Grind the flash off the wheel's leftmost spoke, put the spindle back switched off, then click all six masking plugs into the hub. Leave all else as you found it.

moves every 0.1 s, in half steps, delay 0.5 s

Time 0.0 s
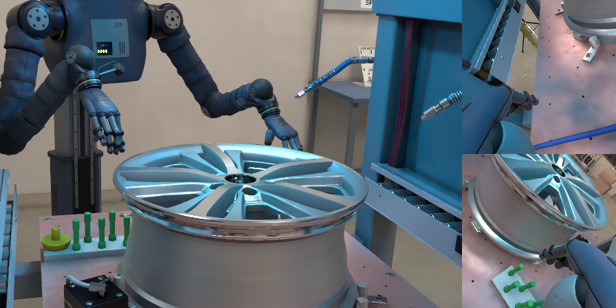C515 R428597620500600500566500425096t515488623i521606624m504606625r487607622l472604602e356605651 L541623686500600500434500575096t515512623i521394624m504394625r487393622l472396602e490599772

hold
B497500503
B488500511
B476500522
R496496508 L496496508 B465499533
L494494512 B456498542
R496496508 B447498549
B441497553
L497498500 B437497558
B436496559
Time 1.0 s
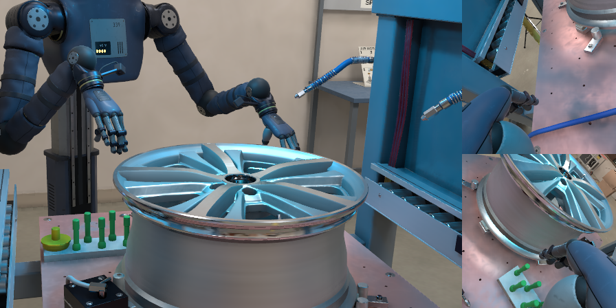C515 R429598626500600501569501428096t515488623i521606624m504606625r487607622l472604602e355605653 L539623696500600501431499572096t515512623i521394624m504394625r487393622l472396602e486599779

R498498501 L498498501 B436496558
B438497555
B443497550
R499502496 B450498545
B459498537
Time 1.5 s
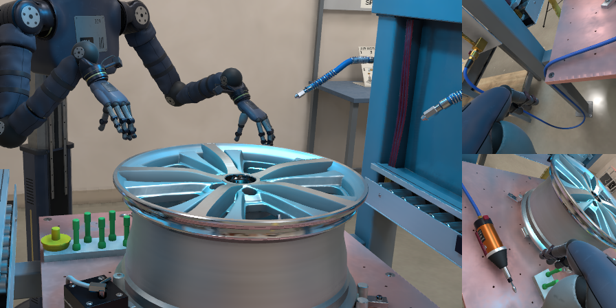C515 R427597657500600500582500443096t515488623i521606624m504606625r487607622l472604602e351605668 L521623749500600500418500557096t515512623i521394624m504394625r487393622l472396602e455599816

L502502493 B470499527
B481499517
R505504494 L507504492
hold
hold
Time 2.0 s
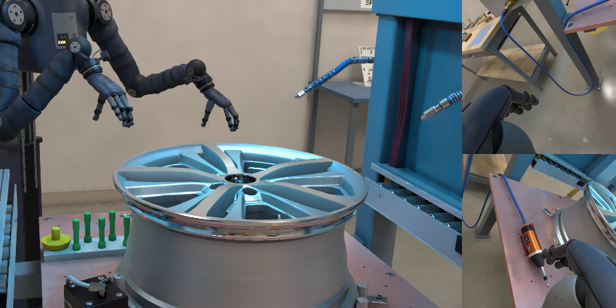C515 R417597689500600500592500462096t515488623i521606624m504606625r487607622l472604602e340605684 L490622798500600500408500538096t515512623i521394624m504394625r487393622l472396602e407599852

hold
hold
hold
hold
hold
